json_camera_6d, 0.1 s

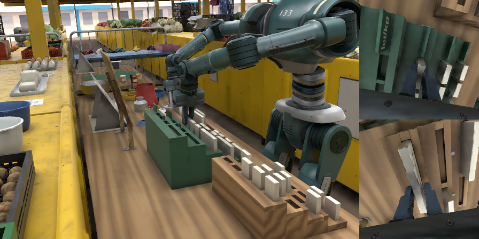R -8 -68 1638, 10 99 13, 95 -13 28, 20. L 33 4 1332, 0 90 44, 95 -13 27, 11. Base. Camera 516, -5 -96 -29
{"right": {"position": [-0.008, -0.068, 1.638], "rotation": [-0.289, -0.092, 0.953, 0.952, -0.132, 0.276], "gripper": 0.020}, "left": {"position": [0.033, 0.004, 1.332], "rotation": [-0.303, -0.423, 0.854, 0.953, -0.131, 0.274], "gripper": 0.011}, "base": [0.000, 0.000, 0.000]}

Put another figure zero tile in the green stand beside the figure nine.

{"right": {"position": [-0.008, -0.067, 1.639], "rotation": [-0.289, -0.092, 0.953, 0.952, -0.130, 0.276], "gripper": 0.020}, "left": {"position": [0.033, 0.006, 1.332], "rotation": [-0.303, -0.423, 0.854, 0.953, -0.130, 0.273], "gripper": 0.000}, "base": [0.000, 0.000, 0.000]}
